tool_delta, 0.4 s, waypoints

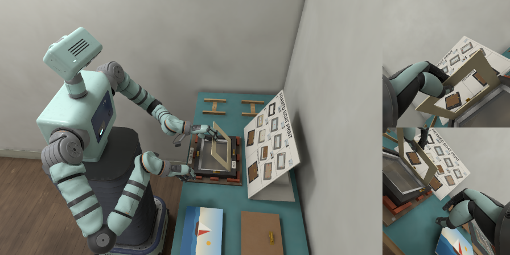R -48 914 628, 34 94 1, 94 -34 1, 12, tips 13 22 105, 13 57 106, 5 36 62. L 65 884 816, 70 71 -11, -70 71 8, 0, tips 13 -34 103, 19 -44 105, 5 -45 104. Base. Camera 1017, -3 70 71, 100 4 0

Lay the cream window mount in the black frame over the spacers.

R500500500500500500501t500500500i500500500m500500500 L496505505507500500500t500490496i499507497m500506497
